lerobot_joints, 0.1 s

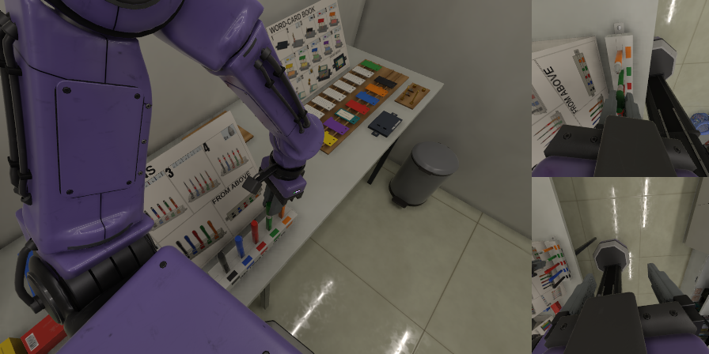R joints 170 40 41 112 -2 -107 80, 380 -188 416, 0 0 -100, 0 -100 0, 94. L joints 157 1 11 128 2 -49 10, 355 204 156, -19 8 -98, -38 -93 0, 17. Torso joints 766. Base. Head 36 54. Camera 109 43 672, 47 35 -81, 59 -81 0
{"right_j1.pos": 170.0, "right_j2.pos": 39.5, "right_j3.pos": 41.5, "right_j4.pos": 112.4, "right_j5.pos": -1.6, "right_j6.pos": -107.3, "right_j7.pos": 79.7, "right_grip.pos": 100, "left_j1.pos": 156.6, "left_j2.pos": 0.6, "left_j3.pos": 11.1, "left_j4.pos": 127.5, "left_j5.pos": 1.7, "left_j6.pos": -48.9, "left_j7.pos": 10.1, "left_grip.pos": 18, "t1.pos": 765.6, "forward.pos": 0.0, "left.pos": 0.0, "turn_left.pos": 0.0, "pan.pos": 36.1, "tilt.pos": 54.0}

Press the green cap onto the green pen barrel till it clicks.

{"right_j1.pos": 170.0, "right_j2.pos": 39.5, "right_j3.pos": 41.5, "right_j4.pos": 112.4, "right_j5.pos": -1.6, "right_j6.pos": -107.3, "right_j7.pos": 79.7, "right_grip.pos": 100, "left_j1.pos": 155.3, "left_j2.pos": 0.2, "left_j3.pos": 11.0, "left_j4.pos": 127.4, "left_j5.pos": 1.2, "left_j6.pos": -47.4, "left_j7.pos": 9.8, "left_grip.pos": 0, "t1.pos": 765.6, "forward.pos": 0.0, "left.pos": 0.0, "turn_left.pos": 0.0, "pan.pos": 35.9, "tilt.pos": 53.9}
